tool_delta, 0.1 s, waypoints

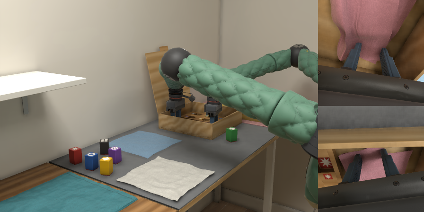R 256 542 1673, 0 100 0, -43 0 -90, 40. L 77 541 1753, 0 100 0, -52 0 -85, 40. Base. Camera 564, 0 25 97, 100 1 0

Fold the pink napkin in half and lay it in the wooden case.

R501502501500500502490 L500503501500500502490 B500499500
